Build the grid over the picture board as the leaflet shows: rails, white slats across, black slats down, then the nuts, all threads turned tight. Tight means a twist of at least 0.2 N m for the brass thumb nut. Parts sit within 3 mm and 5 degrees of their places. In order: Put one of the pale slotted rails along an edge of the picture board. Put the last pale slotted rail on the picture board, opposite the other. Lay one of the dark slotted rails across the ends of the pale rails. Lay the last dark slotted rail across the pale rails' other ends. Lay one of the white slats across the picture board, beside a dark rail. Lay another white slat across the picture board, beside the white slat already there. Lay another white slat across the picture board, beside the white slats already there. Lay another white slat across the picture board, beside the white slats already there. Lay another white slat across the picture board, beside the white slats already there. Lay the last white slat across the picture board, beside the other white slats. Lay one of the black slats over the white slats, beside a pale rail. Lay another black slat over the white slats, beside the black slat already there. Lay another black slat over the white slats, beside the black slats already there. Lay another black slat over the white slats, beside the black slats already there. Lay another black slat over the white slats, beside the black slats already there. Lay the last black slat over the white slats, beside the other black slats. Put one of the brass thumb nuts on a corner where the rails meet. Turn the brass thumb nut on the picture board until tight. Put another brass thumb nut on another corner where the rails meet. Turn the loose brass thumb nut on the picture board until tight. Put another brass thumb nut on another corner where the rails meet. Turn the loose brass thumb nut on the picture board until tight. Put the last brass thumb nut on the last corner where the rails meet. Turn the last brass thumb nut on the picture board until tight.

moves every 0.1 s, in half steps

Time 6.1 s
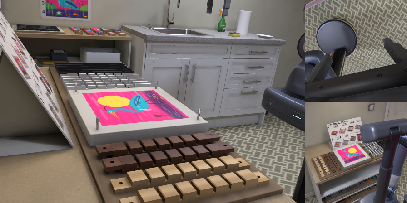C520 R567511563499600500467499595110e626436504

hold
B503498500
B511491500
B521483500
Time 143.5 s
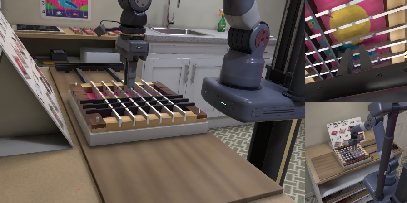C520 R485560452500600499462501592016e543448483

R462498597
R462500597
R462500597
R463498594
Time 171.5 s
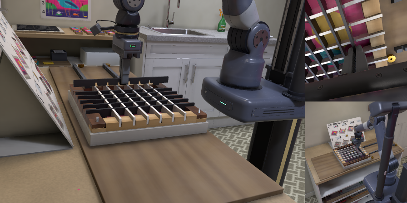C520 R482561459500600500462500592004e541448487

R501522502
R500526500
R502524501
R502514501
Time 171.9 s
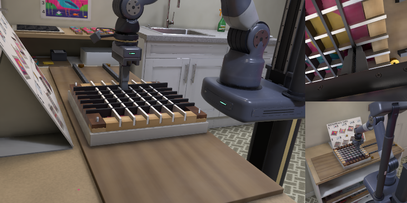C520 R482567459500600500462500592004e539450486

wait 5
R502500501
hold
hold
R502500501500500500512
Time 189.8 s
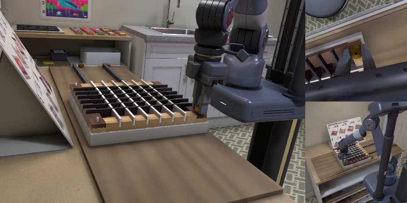C520 R533565422500600500525500403023e564444472

R501498504498610501500
R501498502500610500500
R501498502500610500500
R501498502500610500500
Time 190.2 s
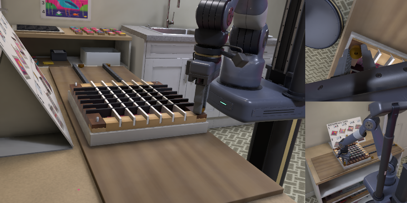C520 R533565422500600499444499417023e564444472

R501498502500610500500
R501498502500608500500
R501498502500608500500
R501498502501608502500
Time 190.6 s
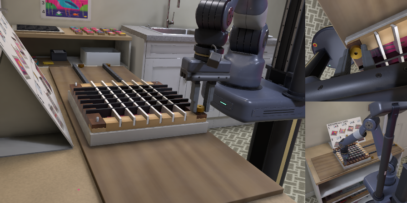C520 R533565422500600499401500485023e564444472

R501498502501608502500
R501498502500610500500
R499498502500610500500
R499498502501608502500
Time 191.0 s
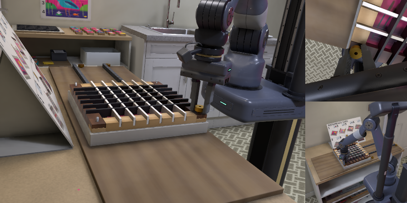C520 R533565422500600499423500563023e564444472

R499498502501610502500
R499498502501610502500
R499498502501608502500
R499498502501608502500
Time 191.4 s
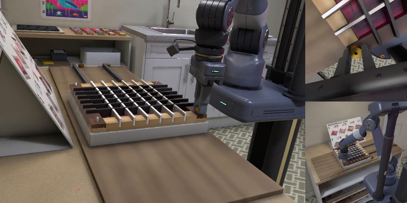C520 R533565422500600499495501600023e564444472

R499498502501610502500
R499498502501608502500
R499498502501610502500
R499498502500610500500
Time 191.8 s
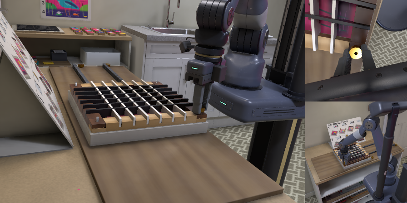C520 R533565422500600499571500570023e564444472

R499498502500608500500
R499498504501608502500
R499498504501608502500
R499498504501608502500
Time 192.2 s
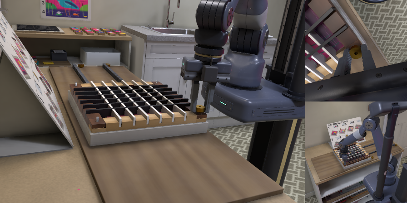C520 R533565422500600499600500495023e564444472

R499498504500584500500
R499498504500540500500
hold
hold
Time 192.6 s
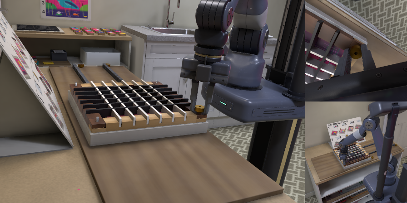C520 R533565422500600499594500467023e564444472

R499498504500500500510
hold
hold
hold
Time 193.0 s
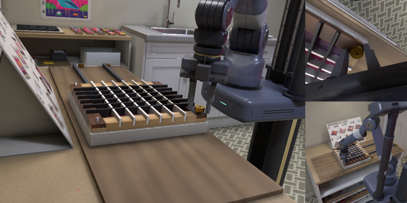C520 R533565422500600499594500467033e564444472

R502500501500490500500
R501500502500452500500
R501498502500412500500
R501498502500394500500
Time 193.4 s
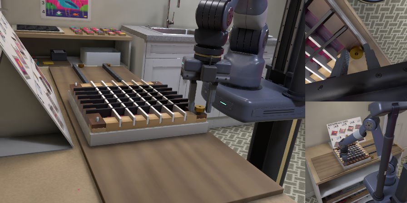C520 R533565422500600499599500512033e564444472

R501498502500390500500
R501500502500392500500
R501500502500390500500
R501498502500392500500
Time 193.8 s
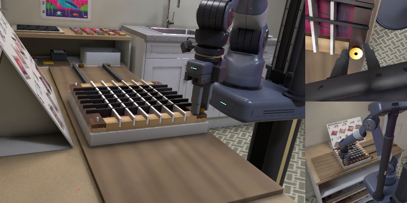C520 R533565422500600500558501582033e564444472

R499498502500390500500
R499498502500392500500
R501500502499392498500
R501500502499392498500
